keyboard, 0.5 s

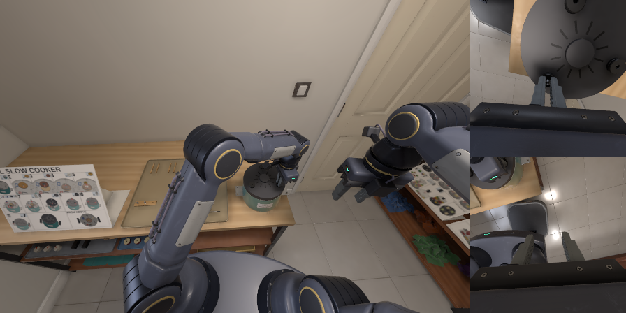R 295 370 200, 0 100 0, 99 0 -11, 48. L 193 567 373, 0 100 0, -23 0 97, 8. Base. Camera 1592, 0 74 68, 100 0 0

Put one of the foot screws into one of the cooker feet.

L> s1 e63 x8
